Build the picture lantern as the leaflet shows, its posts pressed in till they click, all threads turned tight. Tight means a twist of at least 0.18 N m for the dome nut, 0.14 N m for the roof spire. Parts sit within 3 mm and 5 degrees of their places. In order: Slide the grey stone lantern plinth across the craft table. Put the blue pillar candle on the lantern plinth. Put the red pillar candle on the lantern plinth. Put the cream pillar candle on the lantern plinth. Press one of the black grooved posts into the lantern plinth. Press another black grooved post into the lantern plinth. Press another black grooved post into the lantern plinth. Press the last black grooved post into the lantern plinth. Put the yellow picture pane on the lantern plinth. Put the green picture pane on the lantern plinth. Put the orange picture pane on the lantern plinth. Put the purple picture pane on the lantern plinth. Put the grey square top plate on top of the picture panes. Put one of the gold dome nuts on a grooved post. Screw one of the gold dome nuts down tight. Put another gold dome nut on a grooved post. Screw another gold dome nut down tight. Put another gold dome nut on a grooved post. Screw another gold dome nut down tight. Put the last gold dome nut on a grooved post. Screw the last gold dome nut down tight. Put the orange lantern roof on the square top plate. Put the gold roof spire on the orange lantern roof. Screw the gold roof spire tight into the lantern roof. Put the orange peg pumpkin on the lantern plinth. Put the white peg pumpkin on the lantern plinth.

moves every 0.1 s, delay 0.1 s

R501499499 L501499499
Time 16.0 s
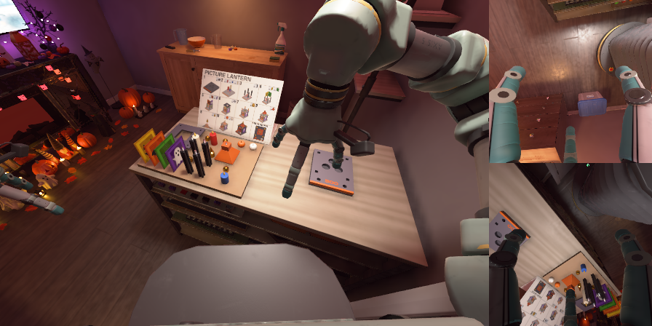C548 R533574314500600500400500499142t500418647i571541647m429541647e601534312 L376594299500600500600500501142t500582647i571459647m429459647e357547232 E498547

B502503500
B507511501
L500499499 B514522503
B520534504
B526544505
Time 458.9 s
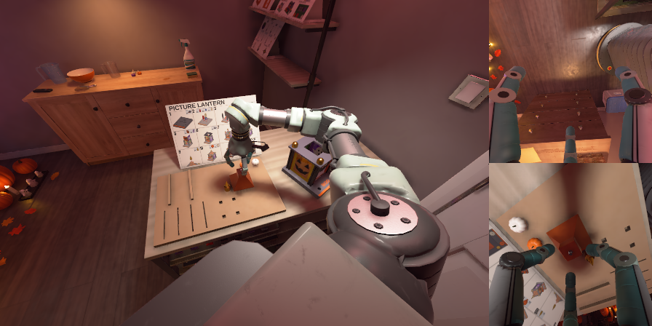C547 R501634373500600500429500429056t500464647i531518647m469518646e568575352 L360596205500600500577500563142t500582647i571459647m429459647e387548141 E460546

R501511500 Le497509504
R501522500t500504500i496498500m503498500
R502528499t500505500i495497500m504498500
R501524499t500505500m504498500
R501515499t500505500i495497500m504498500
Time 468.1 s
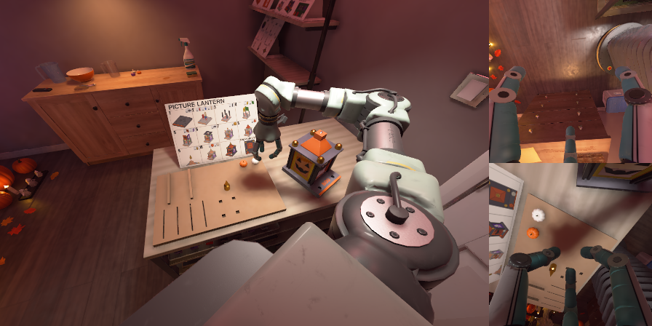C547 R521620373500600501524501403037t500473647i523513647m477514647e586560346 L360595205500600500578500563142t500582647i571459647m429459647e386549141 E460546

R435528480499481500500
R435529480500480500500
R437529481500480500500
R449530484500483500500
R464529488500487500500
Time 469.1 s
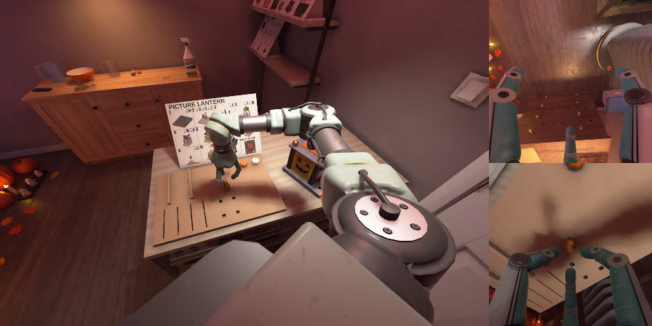C547 R486639363501600500558499419037t500473647i523513647m477514647e555572356 L360595205500600500578500563142t500582647i571459647m429459647e387548141 E460546

hold
hold
hold
R502498500
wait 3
R501511500
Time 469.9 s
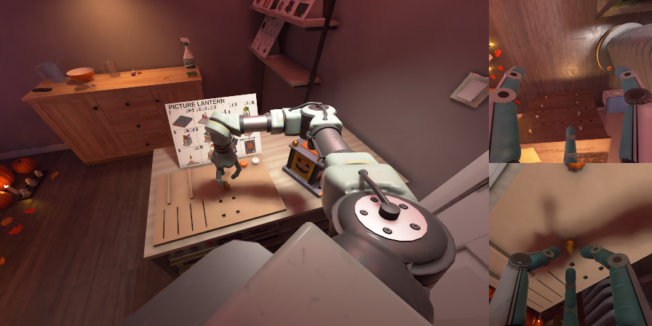C547 R486639363500600500558499419037t500473647i523513647m477514647e555572356 L360595205500600500578500563142t500582647i571459647m429459647e386548141 E460546

R501524500
R501535499
R501538499t500504500i496498500m504497500
R501533499t500505500i495497500
R501525499t500505500m505497500
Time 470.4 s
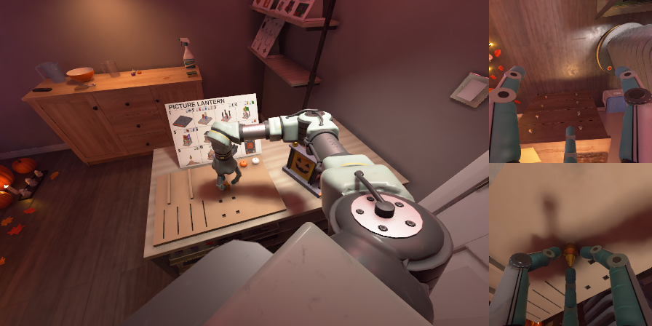C547 R486649363500600499558499419034t500475647i522513647m478513647e555577355 L360595205500600500577500563142t500582647i571459647m429459647e386548141 E460546

R501515499t500505500i495497500m505497500
Rt500505500i495497500m505497500
Rt500505500i495497500m505497500
Rt500502499i497498498m503498498
Rt500507497i491495495m509495495
R502501500t500511494i485491491m515491491
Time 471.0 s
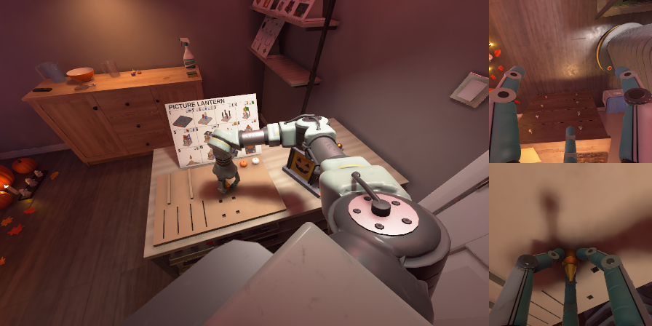C547 R486654363500600500558500419022t500481647i517510648m483510648e554580354 L360595205500600500578500563142t500582647i571459647m429459647e386548141 E460546

Rt500513494i483490491m517491491
Rm516491491
Ri484491491
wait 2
R504486501500499500500
R509472502500496500500
R521457506500492500500
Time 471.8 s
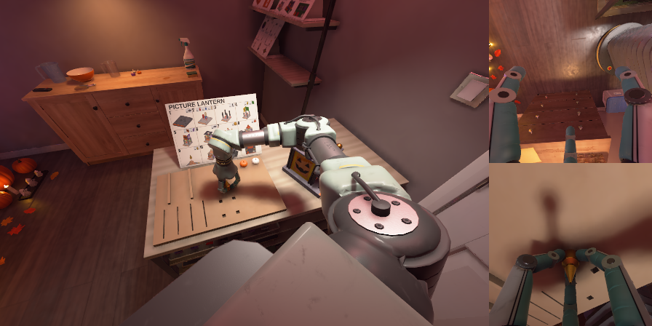C547 R486654363501600500558499419020t500482646i515509646m484509646e554580354 L360595205500600500577500563142t500582647i571459647m429459647e387548141 E460546

R535450509500488500500
R549450513500485500500
R557453516500483500500
R562458517500483500500
R564460518500483500500
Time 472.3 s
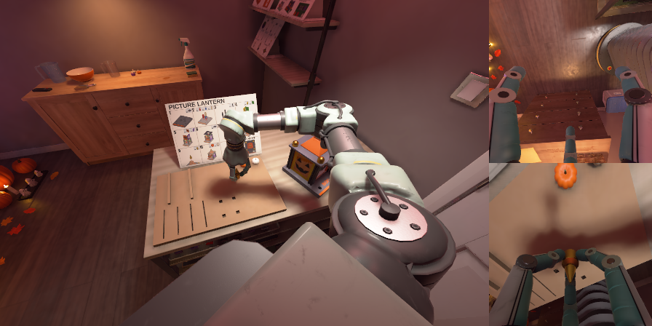C547 R499637367500600500570500428020t500482646i515509646m484509646e567569354 L360595205500600500578500563142t500582647i571459647m429459647e387548141 E460546

R564462518500483500500
R564462518500483500500
R564462518499483500500
R565462518499483500500
R565463518500483500500
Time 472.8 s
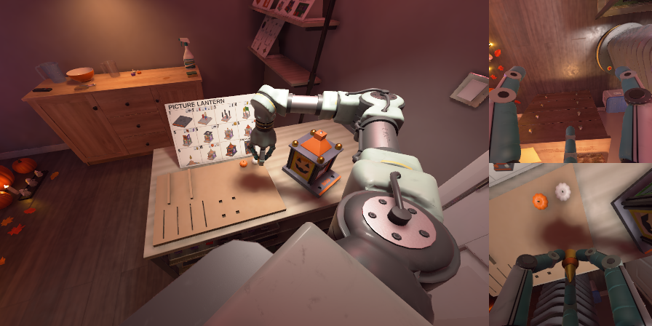C547 R523623374500600500584500446020t500482646i515509646m484509646e588559346 L360594205500600500577500563142t500582647i571459647m429459647e386548141 E460546

R565463518500483500500
R565463518500483500500
R564462518500483500500
R564462518500482499500
R564463518500482499500
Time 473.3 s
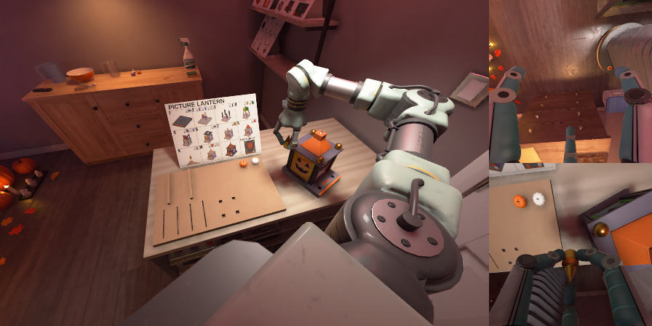C547 R548609381500600500594500466020t500482646i515509646m484509646e602555335 L360594205500600500577500563142t500582647i571459647m429459647e386549141 E460546

R565464517500482499500i485490491
R564467517500483500500
R556476514500486500500
R544487511500489500500
R527495506500493499500
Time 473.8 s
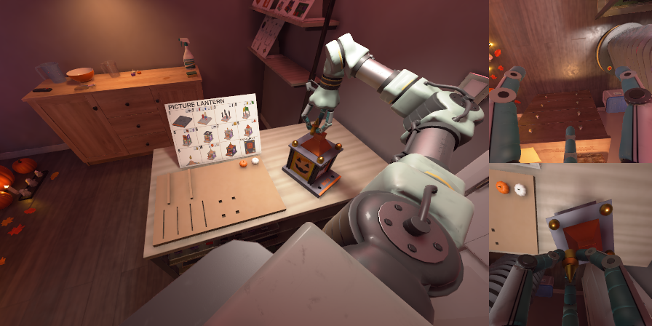C547 R572596388500600500599500488020t500482646i516509646m484509646e608553329 L360594205500600500577500563142t500582647i571459647m429459647e386549141 E460546

R514499503
hold
hold
hold
hold
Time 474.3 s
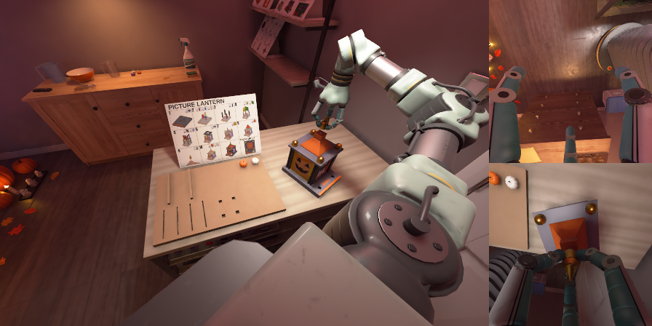C547 R579595390500600500600500494020t500482646i516509646m484509646e609553328 L359595205500600500577500563142t500582647i571459647m429459647e386549141 E460546

hold
hold
R499498498
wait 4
R500505499
R500510499
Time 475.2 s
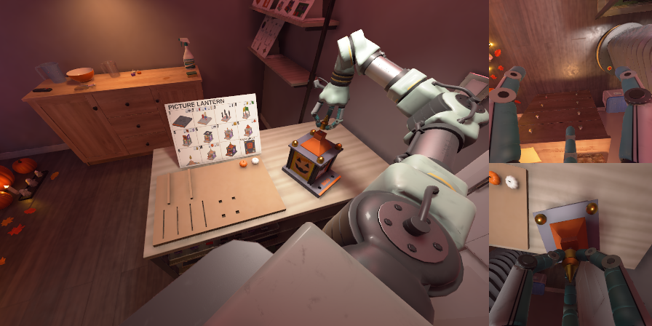C547 R579595389501600500600499494020t500482646i516509646m484509646e609553328 L359594205500600500577500563142t500582647i571459647m429459647e386549141 E460546

R500511499
hold
hold
hold
hold
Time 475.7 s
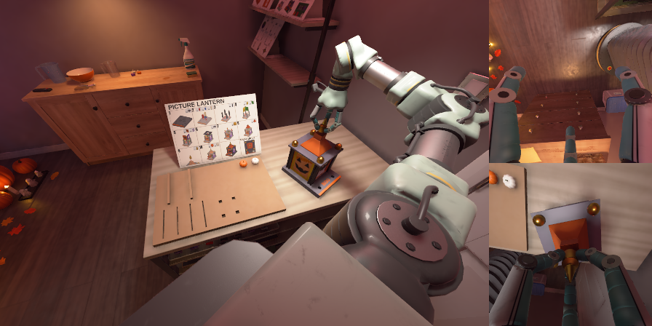C547 R579599389501600500600499494020t500482646i516509646m484509646e609554328 L359594205500600500577500563142t500582647i571459647m429459647e386549141 E460546

hold
R501499499
R501500499
R501502499
R501504498
R501505498
R501506498t500513494i485490492m516492492
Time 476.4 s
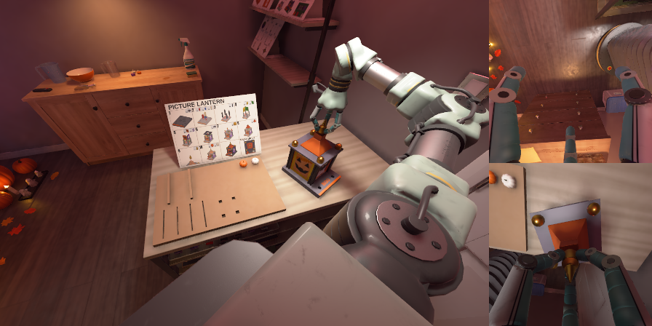C547 R579600389500600500600499494020t500482646i516509646m484509646e609554328 L359594205500600500577500563142t500582647i571459647m429459647e386549141 E460546

R500498499
hold
hold
hold
hold
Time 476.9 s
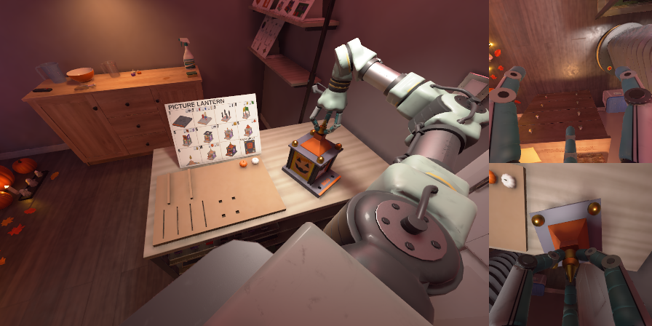C547 R579600389500600500600500494020t500482646i516509646m484509646e609554328 L359595205500600500577500563142t500582647i571459647m429459647e386549141 E460546

hold
R501499499501521500500
R501499499500542500500
R501499499500561500500
R501499499500569500500
R501499499500571500500
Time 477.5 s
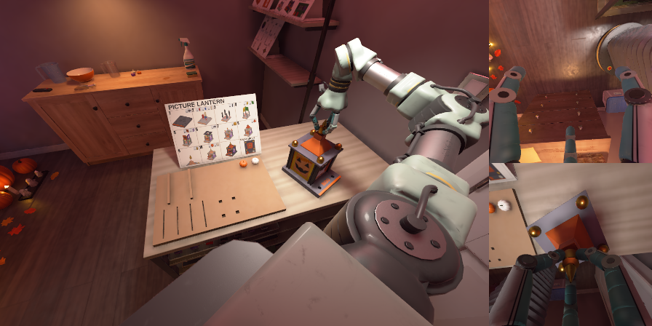C547 R579600389500600500589499455020t500482646i516508646m485509646e610554328 L359595205500600500578500563142t500582647i571459647m429459647e386549141 E460546

R501499499501572500500i484491491m514491492
R501499499500572500500
R501499499500572500500
R501499499500572500500
R501499499500572500500
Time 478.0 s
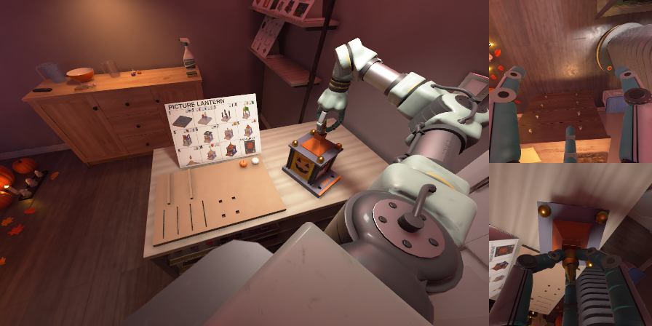C547 R579600389500600499514499401020t500482646i516509646m485509646e610554327 L360595205500600500577500563142t500582647i571459647m429459647e386549141 E460546

R500499499500572500500
R501499499500572500500
R501499499500572500500
R501499499500572500500
R500499499500572500500
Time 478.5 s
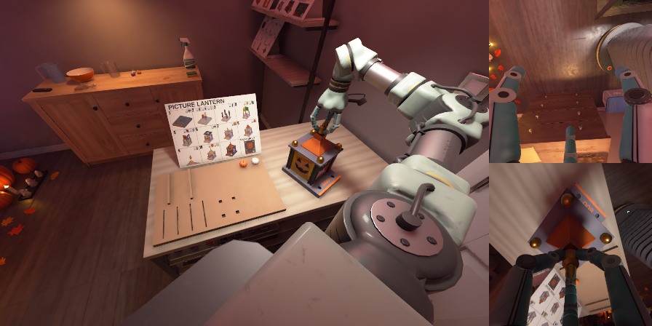C547 R579600389500600500427500431020t500482646i516509646m485509646e610554327 L360594205500600500577500563142t500582647i571459647m429459647e386549141 E460546

R500499499500572500500
R500499498500572500500i483492491m514490492
R500499498500572500500
R500499499500573500500
R500499499500573500500
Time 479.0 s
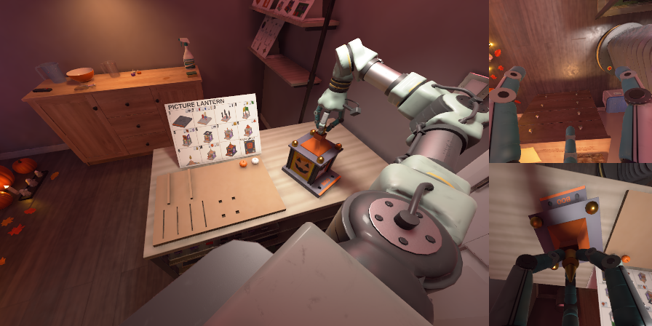C547 R579600389500600500402500520020t500482646i516509646m484509646e610553327 L359594205500600500577500563142t500582647i571459647m429459647e386549141 E460546

R500499499500572500500
R500499499500572500500
R501499499500572500500
R501500499500565500500t500510496i488493494m511493495
R501500499500528500500t500503498i496498498m504498498
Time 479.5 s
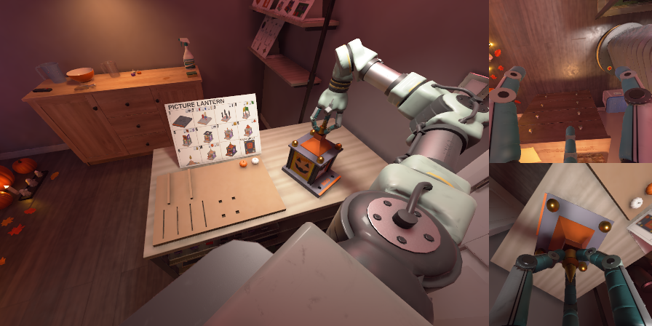C547 R579600389500600500460500592020t500482646i516509646m484509646e610553327 L359594205500600500577500563142t500582647i571459647m429459647e386549141 E460546

R500500499500484500500t500499500i501500500m499500500e500503501
R500500499500447500500t500498500i502501500m498501500
R500500499500430500500t500497500i503501500m497502500
R501499499500424500500t500497500i503501500
R501498499500422500500
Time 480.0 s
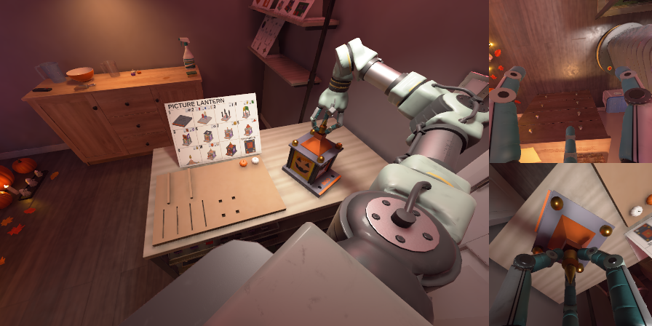C547 R579600389500600500434500576026t500479646i518510647m482510646e610553327 L359594205500600500578500563142t500582647i571459647m429459647e386549141 E460546

R501498499500421500500i502501500m498501500
R501498499500421500500t500499500i501501500
R500499499500422500500m499501500
R500499499500422500500
R500499499500422500500
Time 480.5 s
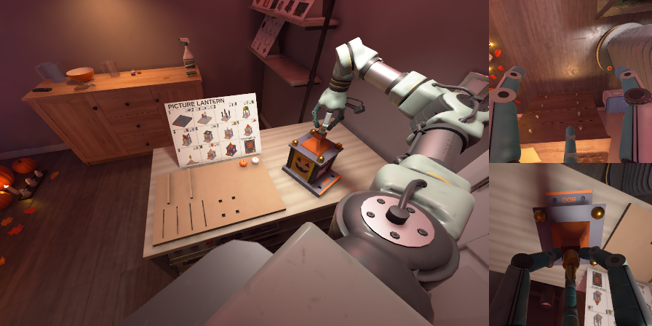C547 R579600389500600500402500482031t500477646i520512647m480512646e610553327 L359594205500600500578500563142t500582647i571459647m429459647e386549141 E460546

R500499499500421500500
R500498499500421500500
R500498499500421500500
R500498499500422501500
R501499498500422501500
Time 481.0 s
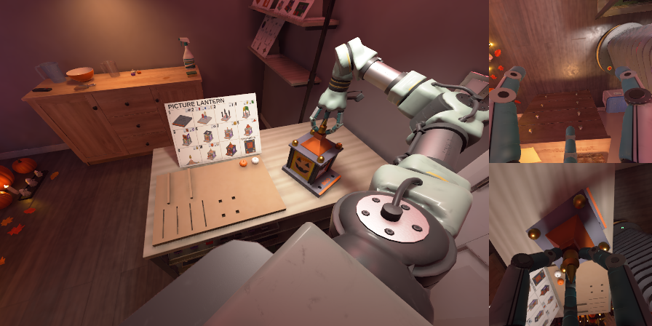C547 R579600389500600499467500406031t500477646i520512647m480512647e609553328 L359594205500600500577500563142t500582647i571459647m429459647e386549141 E460546

R501499498500422501500
R501499499501422500500
R500499499501421500500
R500499499501421500500
R500498499500421500500e500500502
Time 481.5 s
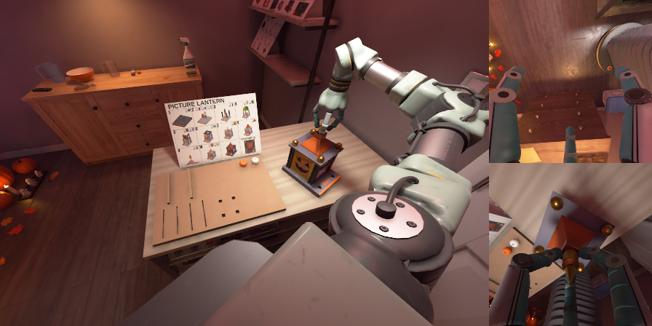C547 R579600389500600500565500424031t500477646i520512647m480512647e610552327 L359594205500600500577500563142t500582647i571459647m429459647e386549141 E460546

R501498499500422500500t500504500i496498500m503498500
R501498499500422500500i496497500m504498500
R501499499500426500500t500504500i496497500m504498500e500500501
R500499498500445500500t500504500i495497500m504497500e500501502
R500499498500467500500t500499500m504497500
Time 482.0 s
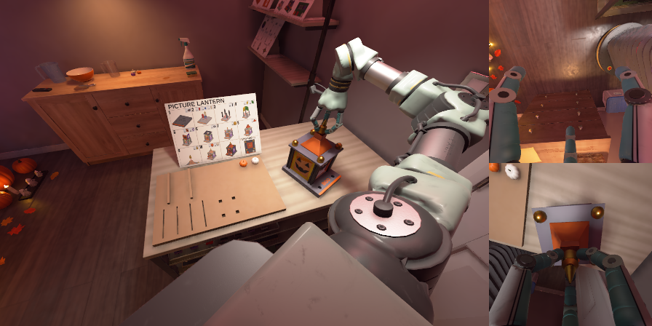C547 R579600389500600500599500516024t500480647i517510647m482510647e610552327 L359594205500600500577500563142t500582647i571459647m429459647e386549141 E460546

Rt500504498i494497497m506497497
Rt500509496i489492493m512495494
R500499499t500514493i484489489m517493490
Rt500513494m516493491
hold
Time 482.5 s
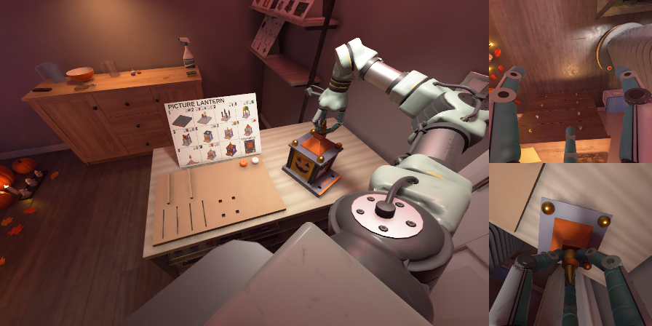C547 R579600389500600500594500535020t500481646i515509646m484508646e610552327 L359594205500600500577500563142t500582647i571459647m429459647e386549141 E460546

R500498499500504500500i485489491m515493492
R500498499500523500500
R501498499500546500500
R501498499500565500500
R501498499500574500500
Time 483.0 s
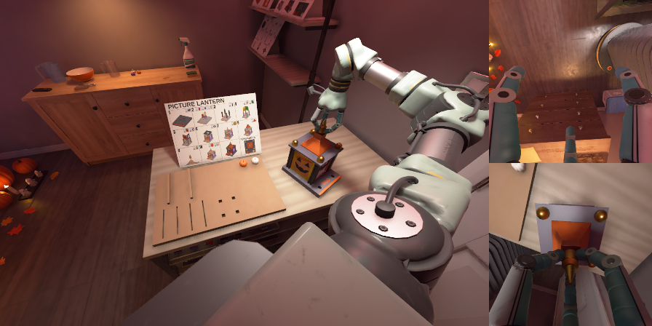C547 R579600389500600500600500509020t500481646i516509646m485509646e610552327 L359594205500600500577500563142t500582647i571459647m429459647e386549141 E460546

R500498499500577500500
R500498499500578500500
R500498499500579500500
R500498498500579500500
R501497498500579500500
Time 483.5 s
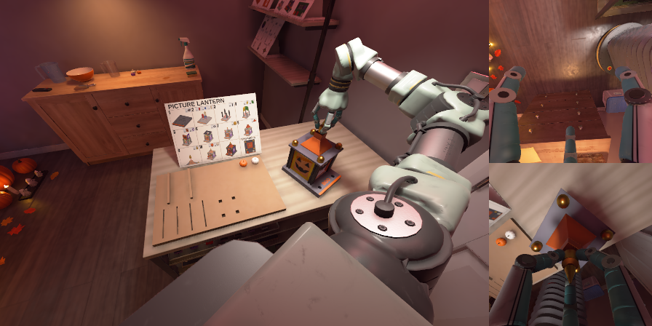C547 R579600389500600499560500420020t500481646i516509646m485509646e610552327 L359594205500600500578500563142t500582647i571459647m429459647e386549141 E460546

R501497498500578499500
R501497499500578499500
R500498499500578500500
R500498499500579500500
R500498498500579500500
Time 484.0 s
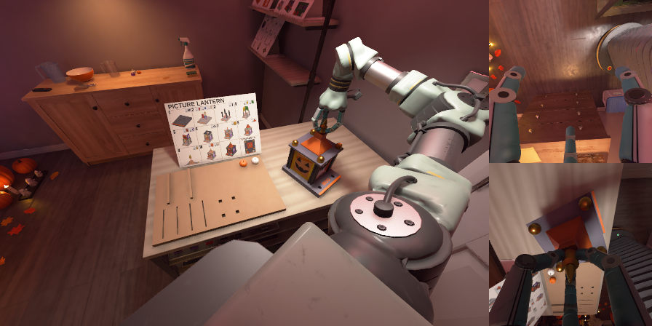C547 R579600389500600500461499408020t500481646i516508646m485509646e610552327 L359594205500600500578500563142t500582647i571459647m429459647e386549141 E460546

R500498498500579500500
R500498498500578500500
R500498499500578500500
R500498499500578500500
R500498499500579500500
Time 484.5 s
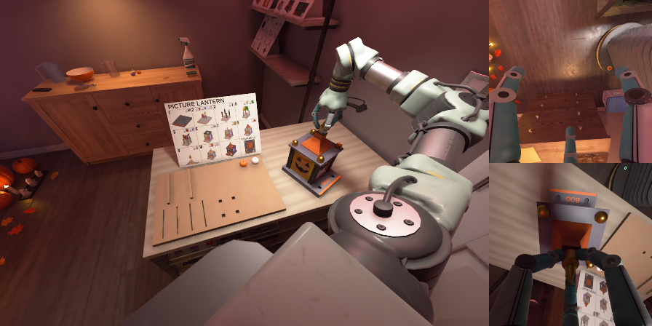C547 R579600389500600500401499487020t500481646i516508646m485509646e610552327 L359594205500600500577500563142t500582647i571459647m429459647e386549141 E460546

R500498499500579500500
R500498498500579500500
R501498498500578500500
R501498498500578500500
R501498499500571500500t500509496i488492493m510494495
